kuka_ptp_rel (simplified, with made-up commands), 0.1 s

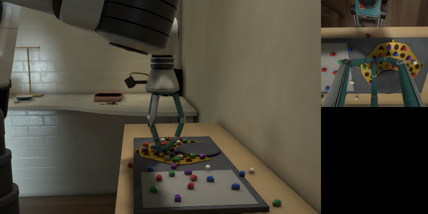R joints 79 13 -94 116 74 -90 36, 420 107 44, 0 0 -100, 38 92 0, 9, tips 0 -11 200, 9 5 199, -9 4 199. Torso joints 336. Base. Camera 469 -741 301, -6 98 -17, 100 6 0

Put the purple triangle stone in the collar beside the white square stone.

PTP_REL {A1 -0.39, A2 -0.04, A3 -0.41, A4 -0.18, A5 -0.56, A6 0.32, A7 -0.03}
GRIP(0.0)
SET_thumb({thumb_x 0.0, thumb_y 1.8, thumb_z -0.5})
SET_index({index_x -1.8, index_y -2.3, index_z -1.3})
SET_middle({middle_x 3.3, middle_y -0.7, middle_z -1.8})
